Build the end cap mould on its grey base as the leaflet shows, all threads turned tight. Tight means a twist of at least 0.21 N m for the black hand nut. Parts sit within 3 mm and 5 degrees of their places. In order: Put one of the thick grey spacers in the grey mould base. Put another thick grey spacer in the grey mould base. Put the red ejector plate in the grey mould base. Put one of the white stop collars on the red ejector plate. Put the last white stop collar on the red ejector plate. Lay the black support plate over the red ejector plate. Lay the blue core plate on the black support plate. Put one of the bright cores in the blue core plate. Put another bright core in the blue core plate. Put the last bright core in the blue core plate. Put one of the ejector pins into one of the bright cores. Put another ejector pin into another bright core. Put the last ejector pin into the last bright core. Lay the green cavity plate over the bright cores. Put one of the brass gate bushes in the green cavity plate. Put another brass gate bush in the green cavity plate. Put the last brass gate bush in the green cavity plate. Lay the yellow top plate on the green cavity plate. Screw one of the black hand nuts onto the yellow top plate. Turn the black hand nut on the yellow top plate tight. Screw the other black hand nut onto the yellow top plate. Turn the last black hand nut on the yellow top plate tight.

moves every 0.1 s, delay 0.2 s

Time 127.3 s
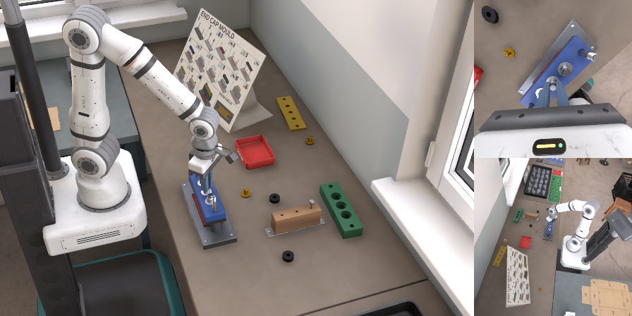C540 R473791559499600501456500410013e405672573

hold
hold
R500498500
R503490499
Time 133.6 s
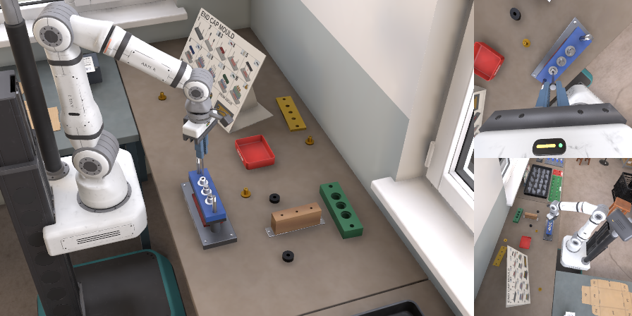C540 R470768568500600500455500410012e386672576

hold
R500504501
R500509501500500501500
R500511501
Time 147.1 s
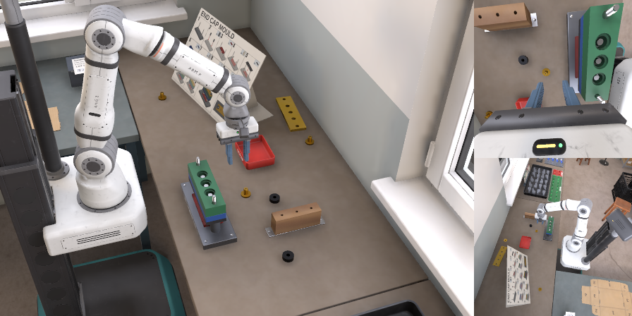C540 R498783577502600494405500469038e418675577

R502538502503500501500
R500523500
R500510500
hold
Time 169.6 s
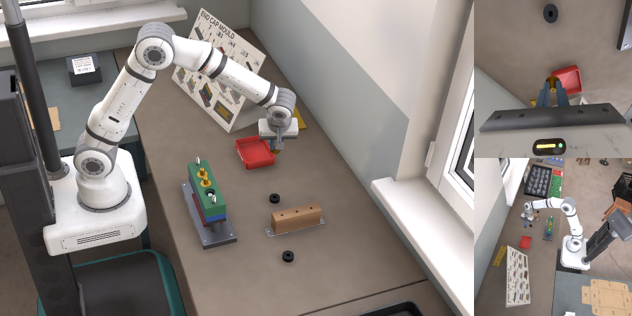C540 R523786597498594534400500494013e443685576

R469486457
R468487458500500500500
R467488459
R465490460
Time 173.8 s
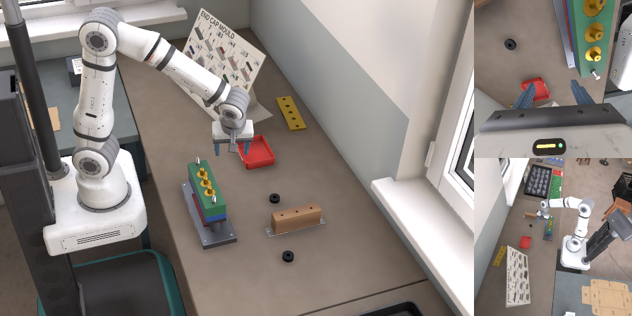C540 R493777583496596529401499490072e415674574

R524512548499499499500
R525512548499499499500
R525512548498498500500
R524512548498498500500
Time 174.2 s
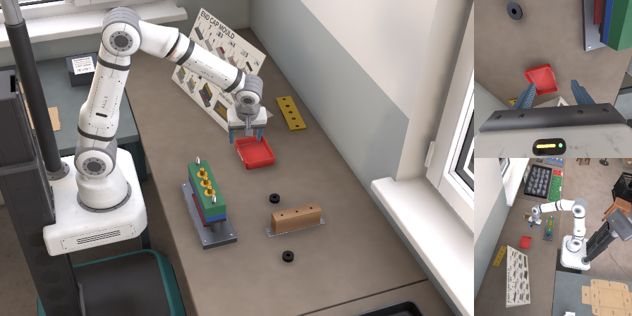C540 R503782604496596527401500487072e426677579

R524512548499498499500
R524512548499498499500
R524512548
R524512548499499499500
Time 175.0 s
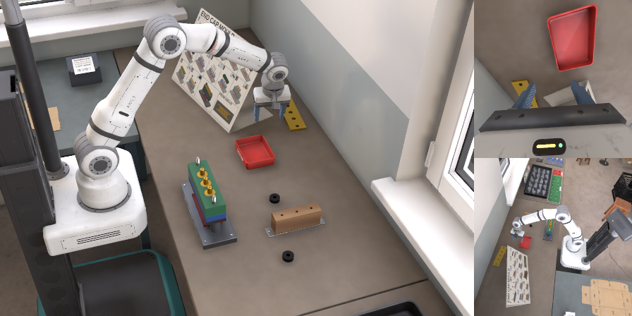C540 R523792645496598521402500482072e450692600

R524511548
R524512547499499500500
R523511546499499499500
R520510541499499499500
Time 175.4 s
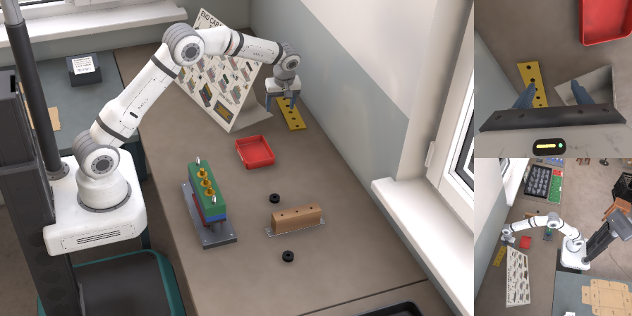C540 R533797666496598519402500480072e460706613

R516508533
R511504521500499499500
hold
hold
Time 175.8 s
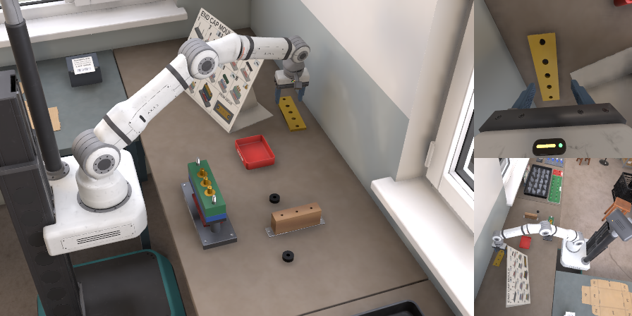C540 R542801683496599517402499478072e468724624

R500499499
hold
R501505500
R501513499
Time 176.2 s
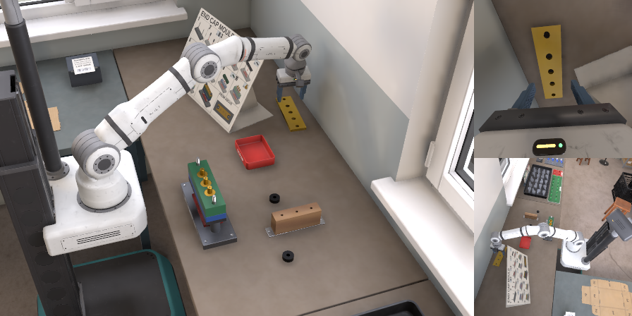C540 R543801685496599517403500478072e468727625

R502523499
R502529498
R502529499
R501522499
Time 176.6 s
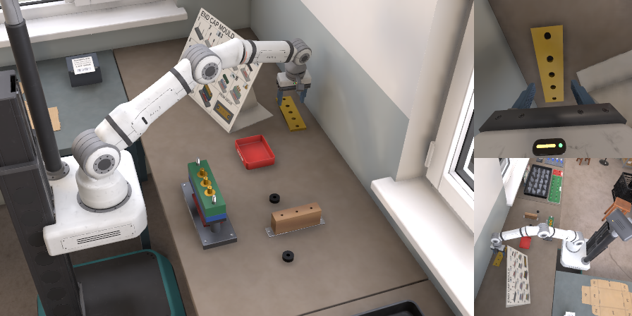C540 R543806685496599517403500478072e469729626

R500513500
R500505500
hold
hold
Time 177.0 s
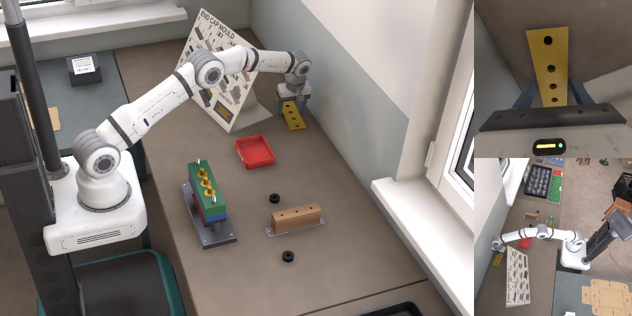C540 R544816684496599517403500478072e471733626

hold
R500499500500500500460
R500499500500500500460
R500500500500500500460
R500500500500500500460
R500500500500500500460
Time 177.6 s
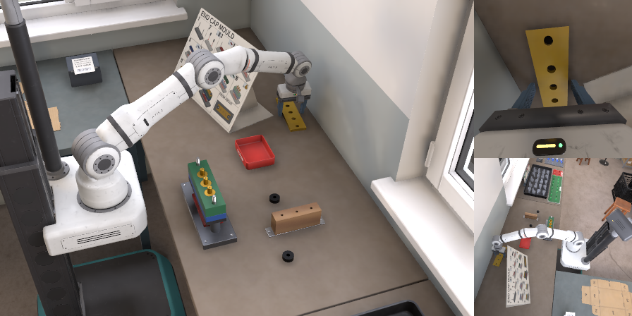C540 R544816685496599517403500478069e471733626

R500500500500500500490
R499494499500500500490
R498483497500500500490
R495470487
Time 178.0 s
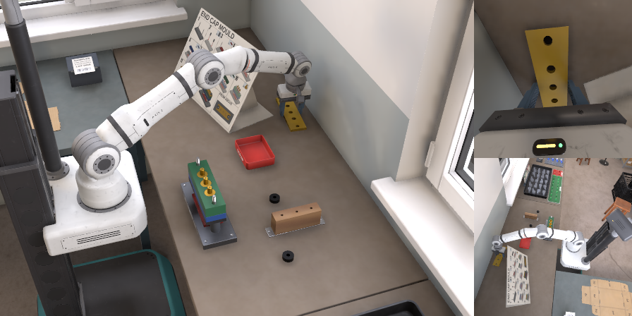C540 R544816685496599517403500478058e471733626

R491462473
R486464461500499500500
R483470454
R482477451500499501500
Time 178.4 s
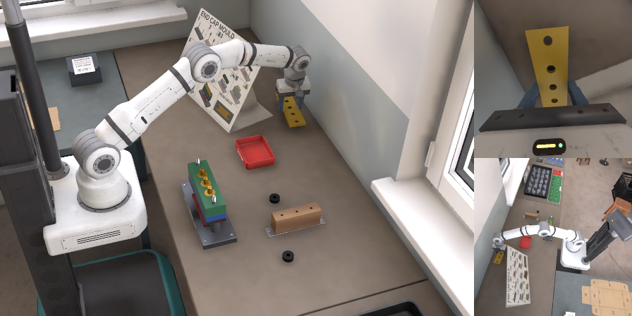C540 R542807679497599517403500478058e468723622

R482480449500499501500
R481482448500499500500
R480483448500499500500
R481484448500498500500
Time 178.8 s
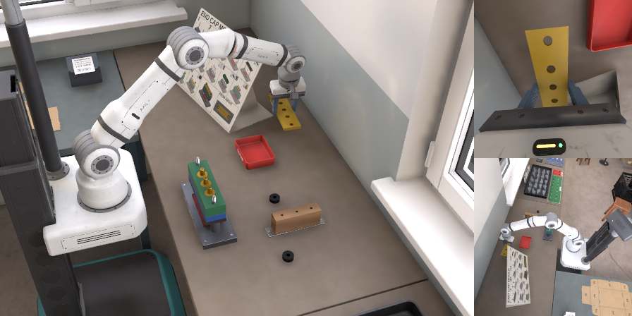C540 R535796659496598517403500476058e460705610

R481484448
R481484448
R481483448499499500500
R482484448499498501500
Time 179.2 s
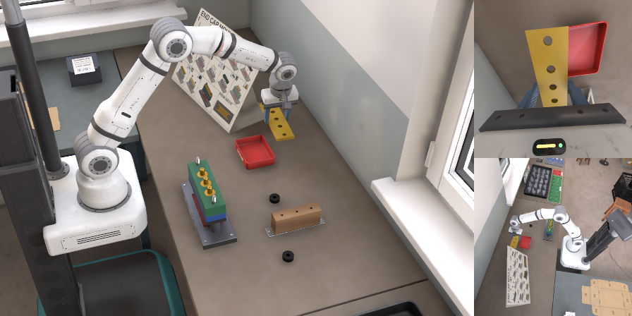C540 R527790637496598517403501474058e451692597

R482484448
R482484448500499500500
R481484448500499500500
R481484448500499500500
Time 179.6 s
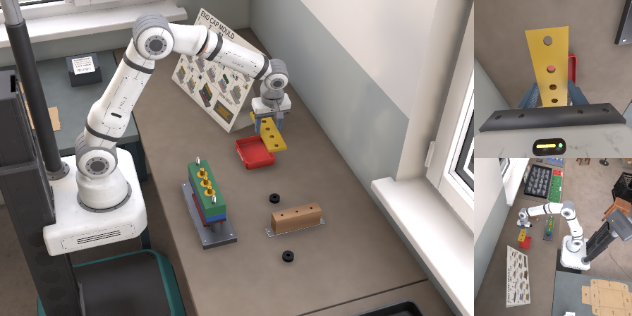C540 R519784615495598517404500472058e441684587

R481484448500499500500
R481484448500498500500
R482484448
R482487447499499501500
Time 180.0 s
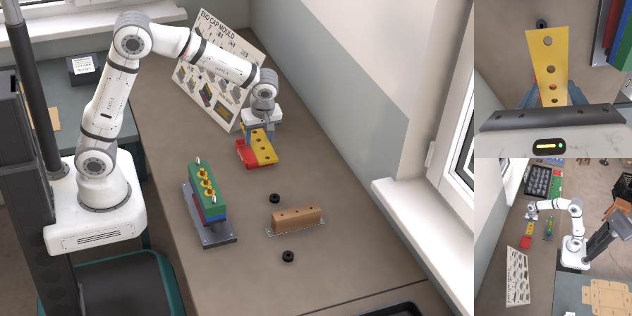C540 R510777593496598517404501471058e430679578

R481490447499499501500
R484496454
R489504466
R494508480
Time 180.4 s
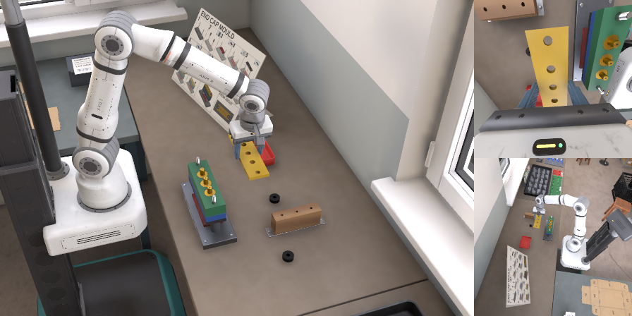C540 R502772571495598517405500469058e422676572

R498505491
hold
hold
R491499499
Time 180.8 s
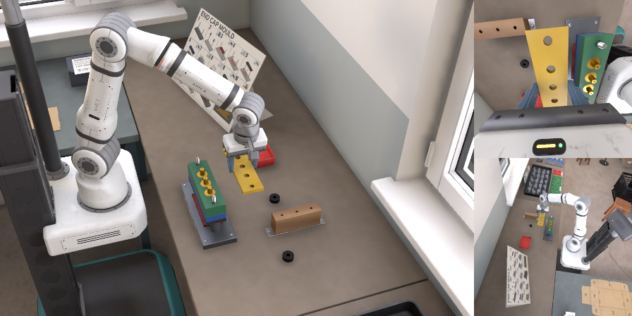C540 R499774561494598517405500469058e421676570

R481500498
R472500498500500499500
R469501497
R467501497
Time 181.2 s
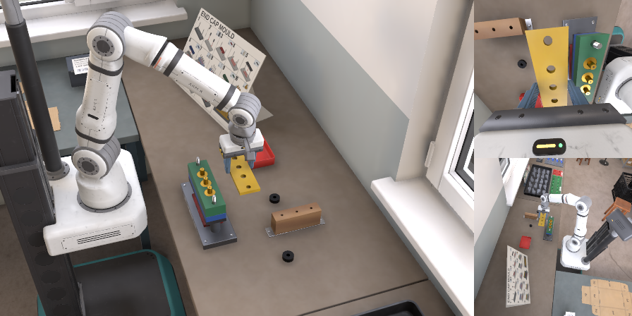C540 R495775561494598516405500469058e418675570

R467501497
R468502497
R472503498
R481505498
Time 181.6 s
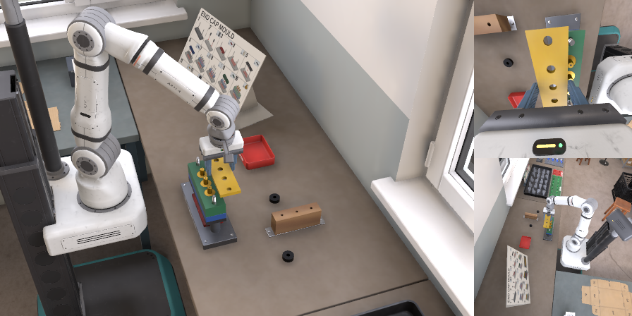C540 R482776560495599516405501469058e407673572

R491506499
R497507499
R499507500
hold
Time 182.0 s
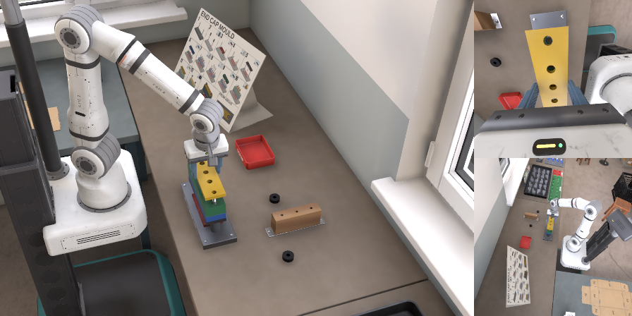C540 R473778559495599516405501469058e401672573

hold
R500499500
hold
R500500500
R500506500
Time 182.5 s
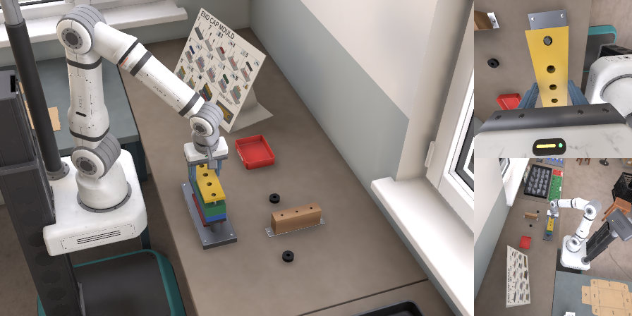C540 R473780559495599516405500469058e402672573

R500512500
R500513500
R500511500
R499506500
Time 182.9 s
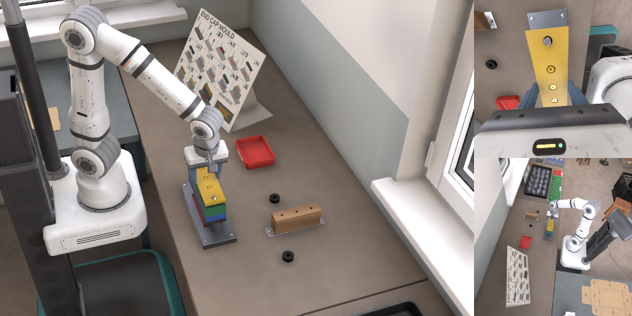C540 R473784559495598516405500469058e403672572

hold
hold
R500502500500500500512
hold
hold
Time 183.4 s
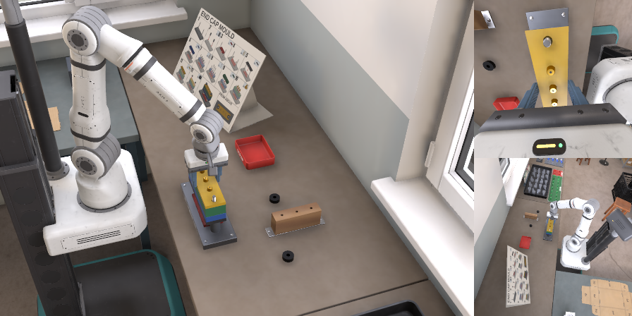C540 R473786559495599516405500468058e405673572

hold
hold
hold
R500494500499499500500
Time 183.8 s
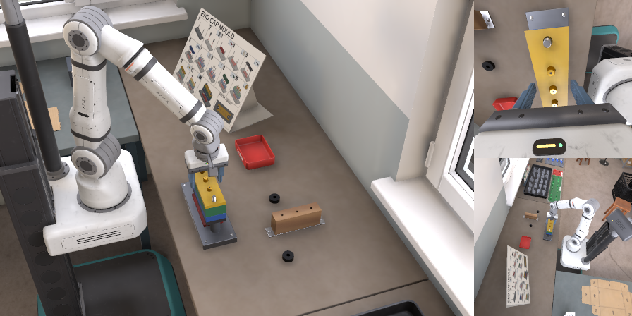C540 R473786559495599516405500468070e406673572

R500484500499497500500
R507478502499493499486
R518478505499488499500
R527485507498484499500
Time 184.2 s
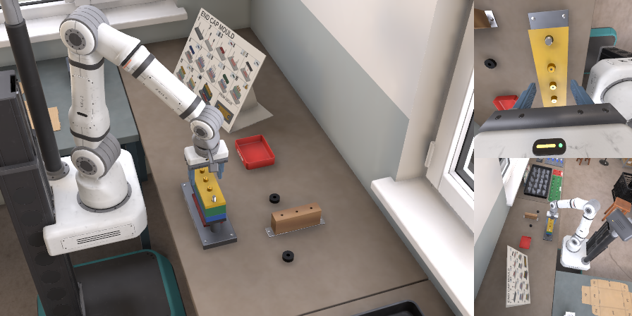C540 R473782559495599515406500465070e404672572

R531495508498482499500
R531503508498482499500
R530507508498482499500
R529509508498482498500
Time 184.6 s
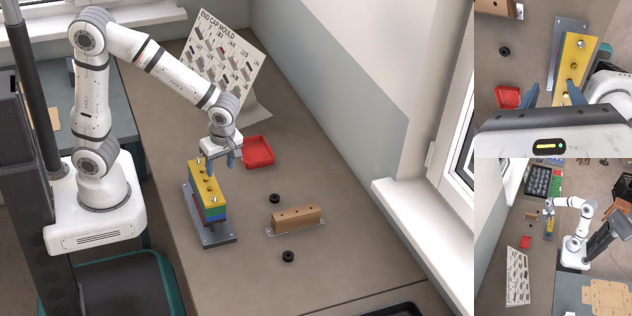C540 R485777562493599511417500444056e408673572

R528510508499482498500
R527510507499482498500
R526510507499482498500
R526510507499482498500
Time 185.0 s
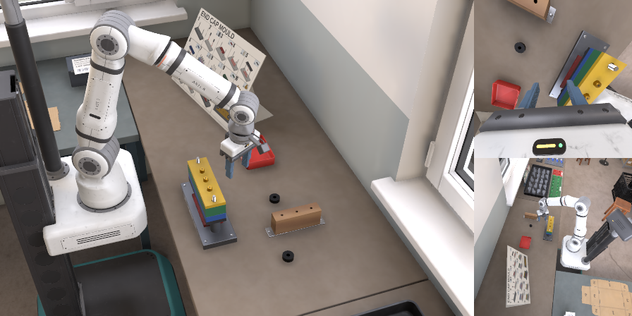C540 R497781565492600506435500424056e421675572

R527511507499482497500
R527513506499482497500
R525514507499482497500
R525517507499482498500
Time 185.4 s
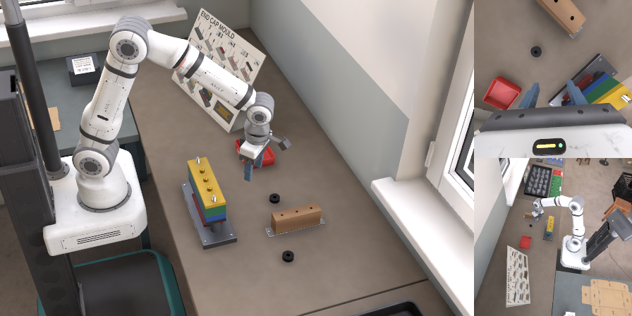C540 R508786568494600503457500410056e431679573

R524520506499482498500
R522525506500482497500
R519528505500482497500
R513529504500484498500
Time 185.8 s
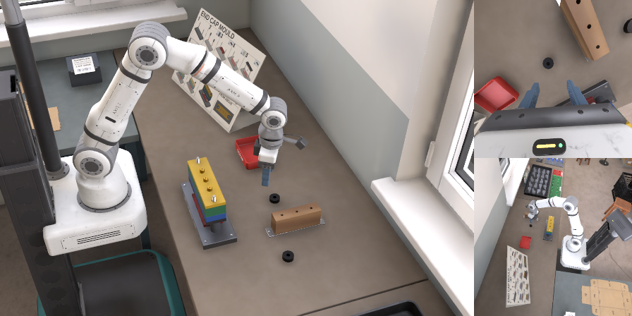C540 R519793571497600500483500401056e442684574

R508526502500488498500
R503517501500493498500
R500507500500497499500
hold
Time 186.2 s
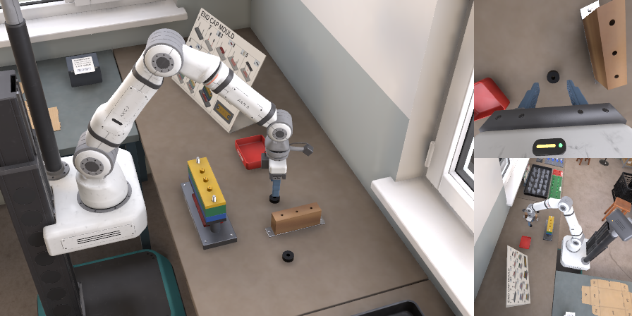C540 R524805573499600500504500400056e450689574

hold
hold
R500506500500501500500
R500514500500502500500
R501520499500502500500
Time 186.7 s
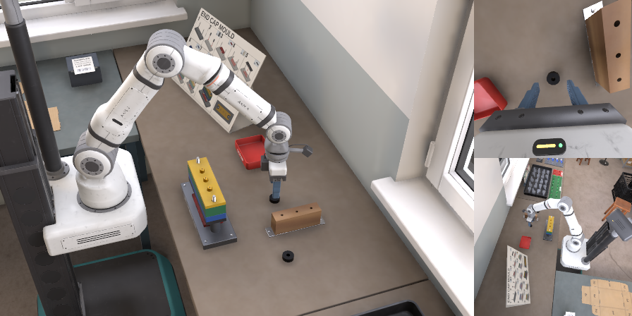C540 R524806573500600500505500400056e451690574

R500521499500502500500
R500518500
R500513500
R500507500
